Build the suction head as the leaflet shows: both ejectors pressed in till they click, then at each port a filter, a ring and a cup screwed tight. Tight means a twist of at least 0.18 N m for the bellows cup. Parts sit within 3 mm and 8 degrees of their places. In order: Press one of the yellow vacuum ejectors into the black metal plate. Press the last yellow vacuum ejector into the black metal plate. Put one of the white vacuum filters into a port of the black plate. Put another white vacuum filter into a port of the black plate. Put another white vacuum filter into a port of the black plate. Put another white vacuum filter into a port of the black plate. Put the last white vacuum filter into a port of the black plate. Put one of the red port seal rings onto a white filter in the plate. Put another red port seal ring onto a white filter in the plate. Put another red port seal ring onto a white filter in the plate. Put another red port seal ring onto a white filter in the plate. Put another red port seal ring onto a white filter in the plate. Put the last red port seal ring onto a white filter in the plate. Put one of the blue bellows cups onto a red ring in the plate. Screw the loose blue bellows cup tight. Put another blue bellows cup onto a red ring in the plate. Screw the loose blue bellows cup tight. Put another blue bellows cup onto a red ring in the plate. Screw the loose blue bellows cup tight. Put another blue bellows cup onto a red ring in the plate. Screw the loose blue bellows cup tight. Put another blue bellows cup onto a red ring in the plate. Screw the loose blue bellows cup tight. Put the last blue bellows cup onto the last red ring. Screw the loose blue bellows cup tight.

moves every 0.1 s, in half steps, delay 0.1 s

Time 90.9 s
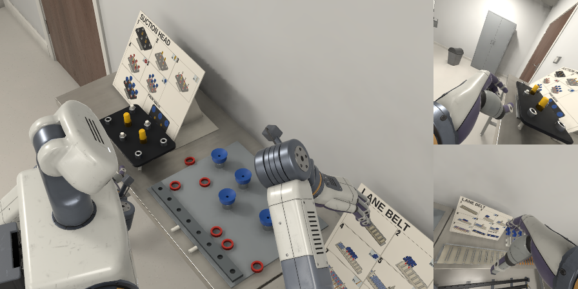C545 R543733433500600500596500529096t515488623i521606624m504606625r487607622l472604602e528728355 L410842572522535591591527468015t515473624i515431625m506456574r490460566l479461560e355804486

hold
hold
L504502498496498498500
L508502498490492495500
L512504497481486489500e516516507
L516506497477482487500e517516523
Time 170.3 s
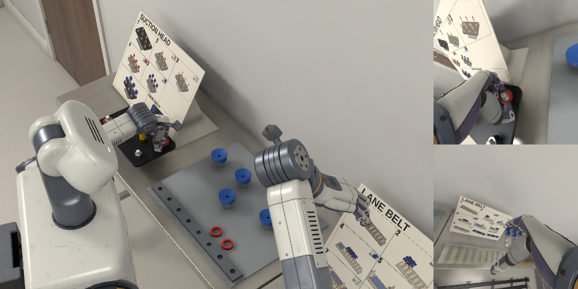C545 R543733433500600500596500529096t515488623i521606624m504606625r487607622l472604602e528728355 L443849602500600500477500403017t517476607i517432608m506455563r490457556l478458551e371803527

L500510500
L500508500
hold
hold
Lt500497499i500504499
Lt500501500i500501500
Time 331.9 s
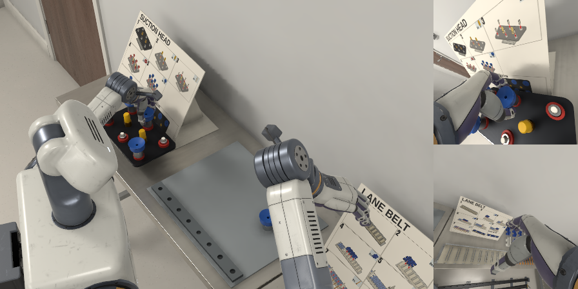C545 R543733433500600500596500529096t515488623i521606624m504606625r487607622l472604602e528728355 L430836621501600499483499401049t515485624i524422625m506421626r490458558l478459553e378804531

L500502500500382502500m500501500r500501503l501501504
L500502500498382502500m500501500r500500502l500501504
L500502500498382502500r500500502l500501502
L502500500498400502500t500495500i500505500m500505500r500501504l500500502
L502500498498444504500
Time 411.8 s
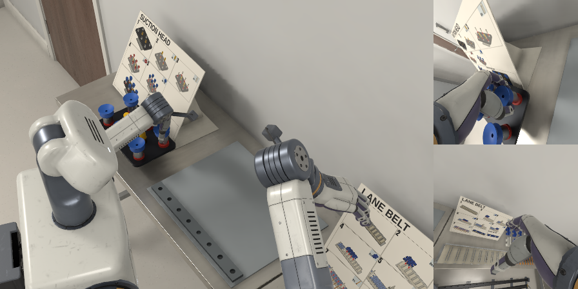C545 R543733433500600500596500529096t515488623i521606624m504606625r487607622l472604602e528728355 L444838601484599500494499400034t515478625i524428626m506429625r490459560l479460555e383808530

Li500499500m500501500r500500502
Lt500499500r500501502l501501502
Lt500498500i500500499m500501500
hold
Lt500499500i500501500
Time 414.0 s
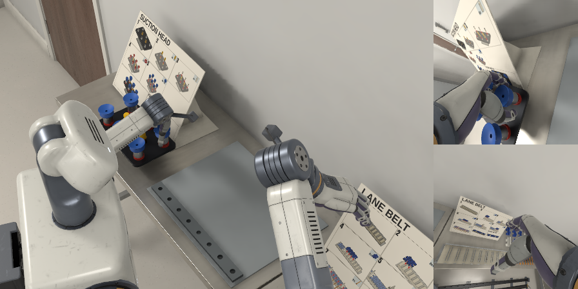C545 R543733433500600500596500529096t515488623i521606624m504606625r487607622l472604602e528728355 L444838601484599500494499400058t515490624i524417626m506417625r490460566l478461560e383809529

L498492500501500482500
L496490500499500478500
L496490502499500480500e485504485
hold
hold
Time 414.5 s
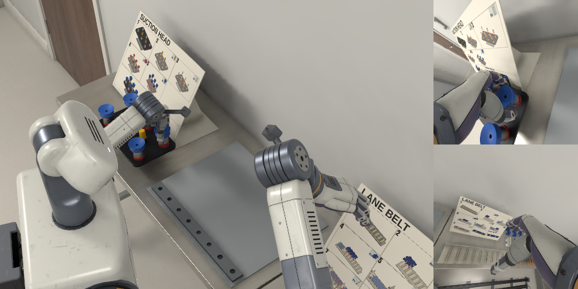C545 R543733432500600500596500529096t515488623i521606624m504606625r487607622l472604602e528728355 L444836602499600500494500400058t515490624i524417626m506417625r490460566l478461560e380810526

hold
L500500500500500498500t500497500i500502500m500502500
Lt500488500i500512500m500512500
hold
Lt500496500i500501500m500502500
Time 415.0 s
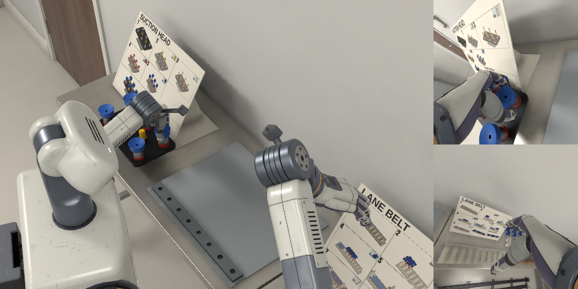C545 R543733433500600500596500529096t515488623i521606624m504606625r487607622l472604602e528728355 L444836602501600500494500400046t515484624i524423626m506423625r490460566l478461560e380810525

Lt500492499i499502499m500503499r500500498l501500498
Lt501485497i499505498m500506497r500500497
Lt501483497i499507499m500508498l501500497
Lt501483497i500508499m499509498r500500497l501500497
Lr500500497
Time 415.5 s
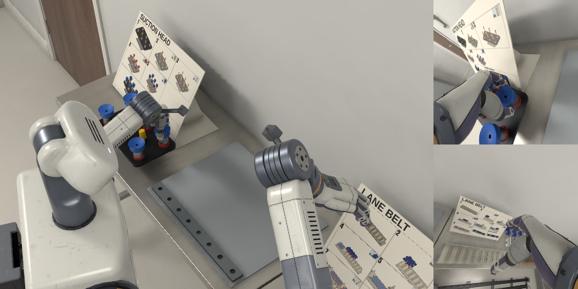C545 R543733433500600500596500529096t515488623i521606624m504606625r487607622l472604602e528728355 L444836601501600500494500400040t515480624i523425625m507424625r490460563l479461557e380810525

L500500500500524500500t501480495i499510498m499510497l500500498
L500500500500568500500t501479495m500511497r500500497l500500498
L498500500500602500500t502478495i499510498m500512497l500500498
L498500500500612500500r500499497l500499498
L498500500500612498500l500499498
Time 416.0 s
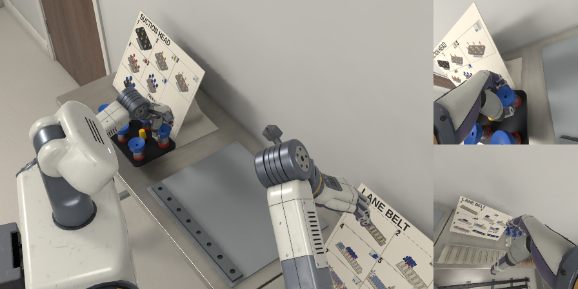C545 R543733433500600500596500529096t515488623i521606624m504606625r487607622l472604602e528728355 L444836601500600500439499421039t516480624i524425625m506425625r490460559l479460553e368800528

L500500500500608498500t501478495i499511498e480440545
L500500500500596498500r499499498l500499499
L500500500500568498500
L500500500500540498500t500486497i499507499m500507498r500499499
Lt500497500i500502500m500502500r501500501
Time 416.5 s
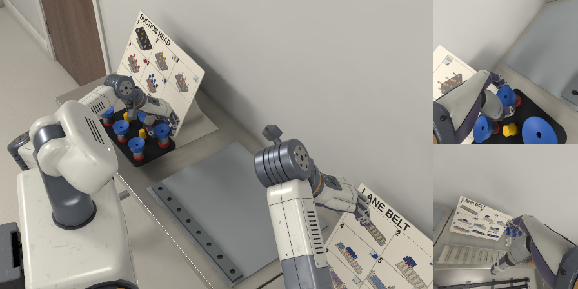C545 R543733433500600500596500529096t515488623i521606624m504606625r487607622l472604602e528728355 L444836602500600500403500478039t516480624i524426625m506425625r490458556l478459552e367791537

L502498498500490500500t500501500i500498500m500498500r501501501l500501501
L502500498500448502500t500503500i500496500m500496500e494530466
L500500498498412500500t501503500i500495500m500496500e499554446
L500500500500394500500i500497500
L500498500502388500500t500503500i500499500m500499500r500501502l501500502e530562454
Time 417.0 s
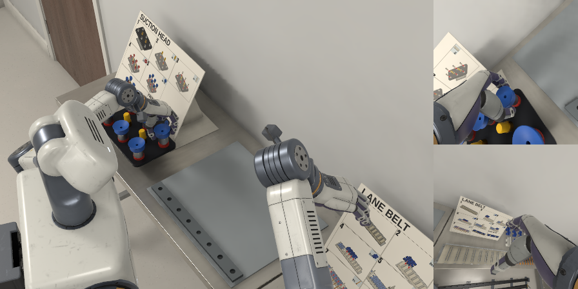C545 R543733433500600500596500529096t515488623i521606624m504606625r487607622l472604602e528728355 L444837601500600499423499436048t516484625i524421625m506421626r491459558l478460552e368798529

L502498502502386500500l501502503
L502500502502384500500r499499505l501501505
L502500502500382502500r499500504
L500500500500380502500r500501503
L500498500500382502500r500500502l500500502
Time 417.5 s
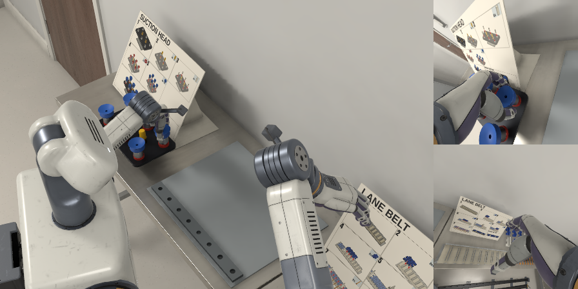C545 R543733433500600500596500529096t515488623i521606624m504606625r487607622l472604602e528728355 L444836601501600500515499401050t516486624i524421625m506421625r490460563l479461558e387814524

L502498500500390502500t499495500i500505500m501505500r500500503l500500502e611520522
L502498500500428502500
L500500500500480502500i500505500m500505500
L498502500500542502500t500496500i499500500m500500499
L496500500500588502500i499502499m500503499
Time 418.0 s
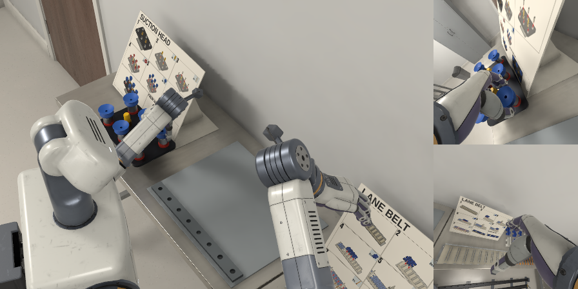C545 R543734433500600500596500529096t515488623i521606624m504606625r487607622l472604602e528728355 L444836602501600500558500419043t515482625i524424625m506424626r490460566l479461559e402816527

L498500498500612500500t501488498i499506499m500506498r500499498l500500498
L498498500500618500500t501480496i499510499m500510498r500500497l501500497e383458490
L500500500500620500500t500479495i499511499m500511498
L500498500500618498500t500479495i499512498m500512497r500500497l501499497
L500498500500616498500r500500497
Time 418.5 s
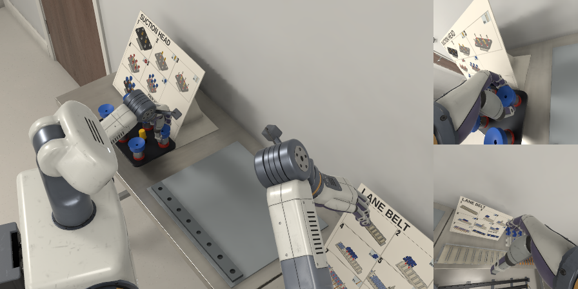C545 R543733433500600500596500529096t515488623i521606624m504606625r487607622l472604602e528728355 L444837601499600499456499410039t515480624i524425625m506425625r490460563l479461556e373805526

L500498500500614498500t501479495l500500498
L500498500500610498500r500500497l500500498e478440547
L500498500500608498500t501482496i499510499m500510498
L500498500500574498500t500492498i500504499m500504499r500500499l500499500
L500498500500530498500t500501500i500499500m500499500r500500502l500500501
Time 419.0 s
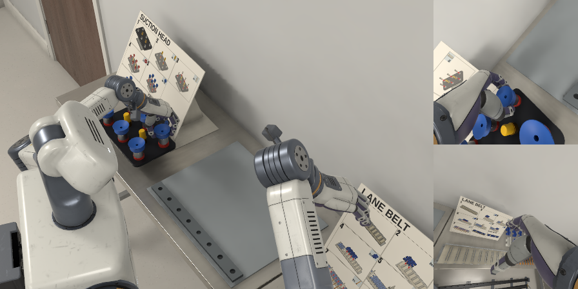C545 R543733433500600500596500529096t515488623i521606624m504606625r487607622l472604602e528728355 L444837602500600500402500479040t514480624i524426626m506425625r490460559l479460554e368791537

L500498498500474498500t500502500i500497500m500497500r500500502
L500498498498428500500t500504500i500495500m500495500
L500498498500402500500e490534454
L500500500500394500500i500498500m500498500
L502502500500390500500r500500502l500500502
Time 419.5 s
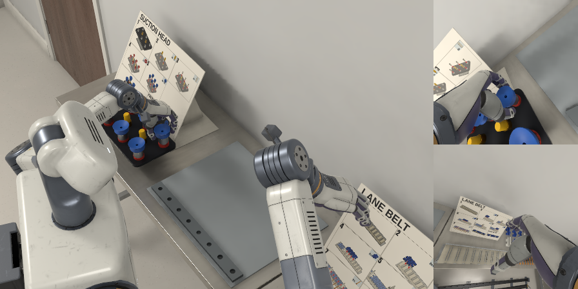C545 R542733432500600500596500529096t515488623i521606624m504606625r487607622l472604602e528728355 L444836601500600499424500436049t514485624i524421625m506421625r491460561l479460555e366795532

L502500502500388500500l501501502
L502500502502384502500l501501503
L500500500502384502500r500500502
L500498500500382502500t501500500l500500502
L502500500500382502500r500500502
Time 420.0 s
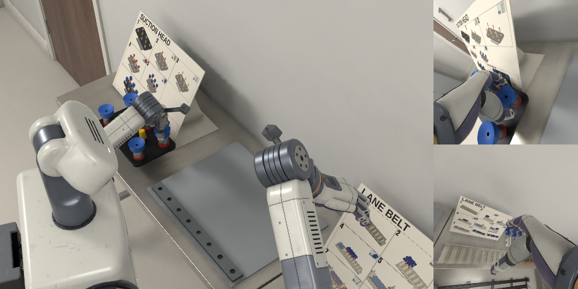C545 R543733433500600500596500529096t515488623i521606624m504606625r487607622l472604602e528728355 L444837601502600500513500401050t514485624i524421626m506420625r491460564l479461558e381810526

L502500500500406502500t500495500i500505500m500505500r499500502l500500502
L502500500498448502500t500495500
L500500500498506502500i500505500m500505500
L498500500498562502500t501500500i500501500e434486493
L496500498500600502500t501493499i499504499m500504499r500500499l500499499
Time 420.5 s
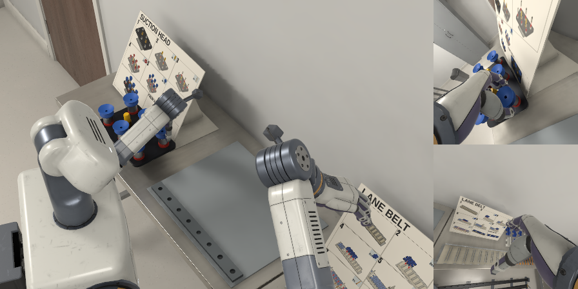C545 R543734433500600500596500529096t515488623i521606624m504606625r487607622l472604602e528728355 L444837602501600500554500416043t515482624i524425626m506424626r490460566l479461560e399815528

L498500498500614500500t501484497i499508499m500507498r500500497l500500497
L500500500500618500500t501478495i499511498m500509497l501500497e391450492
L502500500500620498500i499512498r500500497l501500497
L502500498500616498500t500479495i499513497m500510497r500500497l501499497
L500500498500612498500
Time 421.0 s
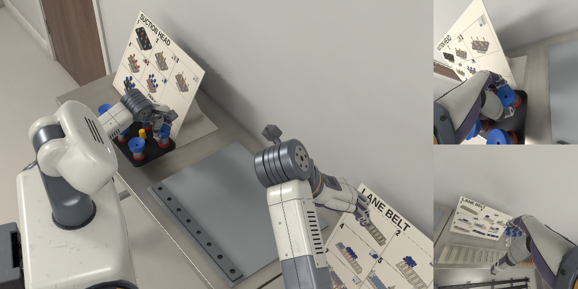C545 R543733433500600500596500529096t515488623i521606624m504606625r487607622l472604602e528728355 L444837602500600500458499409039t515480624i524425625m506426625r490460562l479461556e373804527

L500500500500608498500m500511497r500500497l500500498
L500498500500604498500t503480495i498512498r500499497l500500498e492448544
L500498498500598498500t502484497i498509499m500508498r500500498
L502498498500564498500t501495499i500503499m500503499r500500501l501500500
L502498498498518498500t500501500i501499500m500499500l500500501
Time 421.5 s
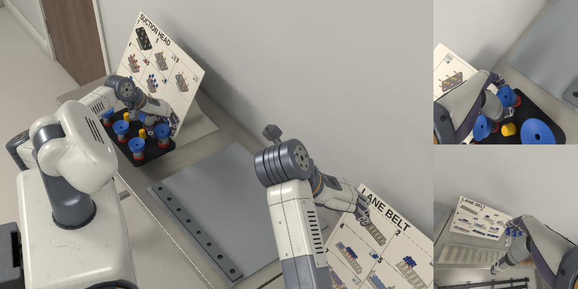C545 R543733433500600500596500529096t515488623i521606624m504606625r487607622l472604602e528728355 L444837602500600500402500480040t514480624i524426625m506426625r490460559l479460553e367789538

L500498498498462500500t500503500i501497500m500496500e495522476
L498498498500422500500t500503500i500496500m500496500l500500501e495548450
L500498498502400500500m500497500
L502500500502392500500e518560453
L502500502500390500500
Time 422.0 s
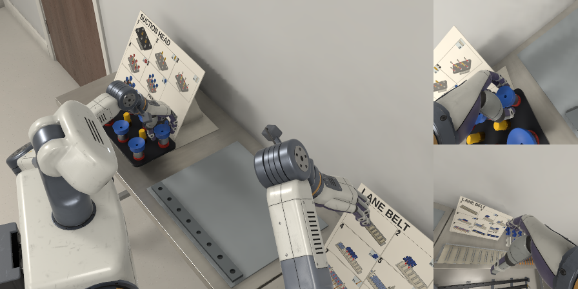C545 R543733432500600500596500529096t515488623i521606624m504606625r487607622l472604602e528728355 L444837601500600499432500427048t513484624i525421625m506421625r490460560l478460555e367799529

L500500502500386500500t501501500r500500502l501500502
L500500502502384500500i499500500r500499503
L502500502502382502500r500499503l500500502
L502498500500380502500r500500503l500500502
L502498500500382502500t501499500i500501500m500501500r500500503l500501503
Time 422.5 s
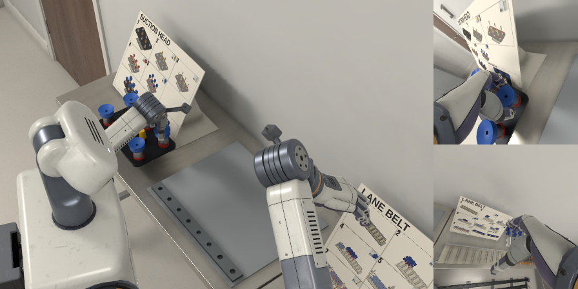C545 R543733432500600500596500529096t515488623i521606624m504606625r487607622l472604602e528728355 L444837601501600500517500401049t514485624i524421625m506421625r490459563l479460557e383812525

L500500500500412502500t501495500i500505500m500505500
L500500502500458502500
L498500500i500504500m500505500
Lt500499500i499500500m501500500
Lt501491499i499503500m500503499r500500499l500499499
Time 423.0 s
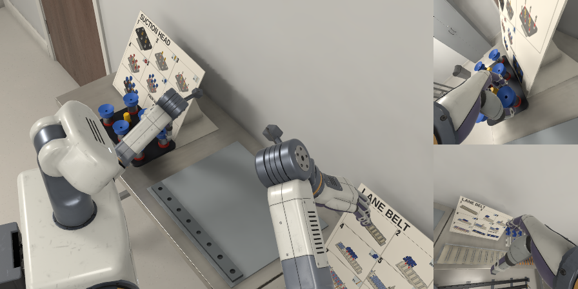C545 R543733433500600500596500529096t515488623i521606624m504606625r487607622l472604602e528728355 L444836602501600501562500421043t515483624i524425625m506425625r490460566l479461560e401816528

Lt501482497i499508499m500507498r500500497l501500497
Lt501478495i499510498m499510497
L500500500500510502500r500500497l501499497
L498500500500550500500t501479495i499512498m500511497r500500497l501499497e444488495
L498500502500592500500
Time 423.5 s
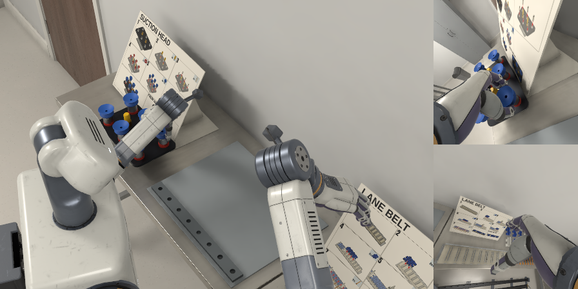C545 R543733433500600500596500529096t515488623i521606624m504606625r487607622l472604602e528728355 L444837601500600500551500414040t515480624i523425625m506425625r490460562l479460556e397815527

L498500500500614500500r500500497l500500498
L498500500500616500500i499511498r500500497l500500498
L500502500500618498500
L500502500500618498500r500499497l500499498
L500500500500612498500
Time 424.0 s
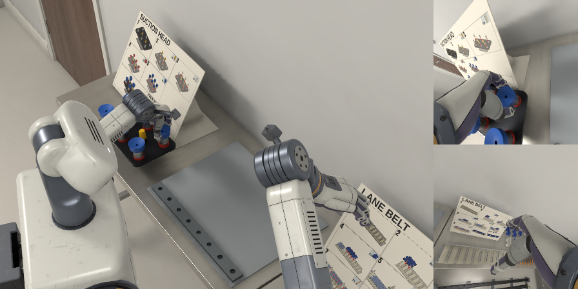C545 R543733433500600500596500529096t515488623i521606624m504606625r487607622l472604602e528728355 L444837602500600500463500407040t515480624i524426625m506425625r490460559l479460553e376807526

L500500500500608498500
L500502500500606498500
L500500500500604498500t501481496i499510498m500510498r499499499l500499499
L500500498500574498500t501491498i500504499m500504499r500499500
Lt500501500i500499500m500499500r500501500l500500501
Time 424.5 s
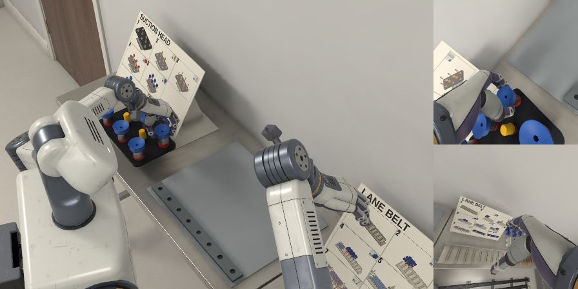C545 R543733433500600500596500529096t515488623i521606624m504606625r487607622l472604602e528728355 L444837602500600500402500478040t514481624i524426625m506425625r490458556l478458551e367789538

L500500498500476500500t500502500i500497500m500497500r500501500l500501501e497516484
L500500498498428502500t500503500i500496500m500496500e500548454
L500500498500400500500
L500498500502394500500e517560449
L500500502502392500500t501502500r500500503l501500502
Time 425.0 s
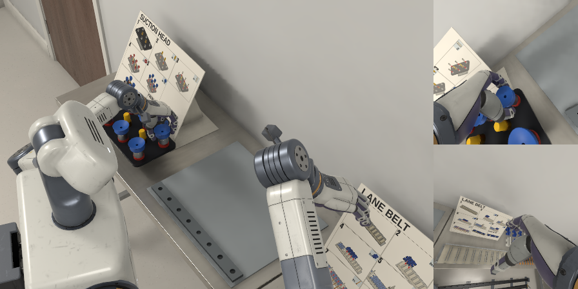C545 R543733432500600500596500529096t515488623i521606624m504606625r487607622l472604602e528728355 L444837601500600499423500436048t514484624i524422625m506421625r490459557l478459552e367796531

L502500504500386500500
L502500502500384500500r500500503l500500502
L502498502502382502500r500500504l500500503
L502498500502384502500r500500504
L502498500500380502500r500500504
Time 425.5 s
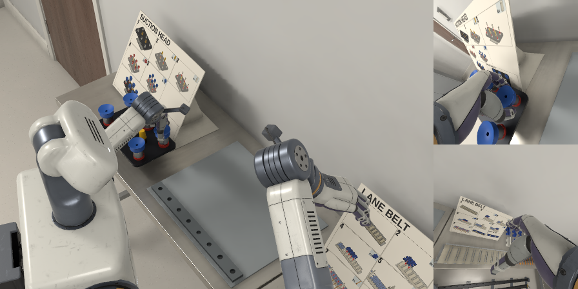C545 R543733433500600500596500529096t515488623i521606624m504606625r487607622l472604602e528728355 L444837601501600500512500401049t515485624i524421625m506421625r490459561l478460555e383812524

L500498500500402502500t500495500i500505500m500505500r500500504l501501504
L500498500500448504500
L498500500500506504500m500505500e490494507
L498500500498564502500t500496500i500499500m500499500e430486496
L498500500498602500500t500495500i499503500m500503500
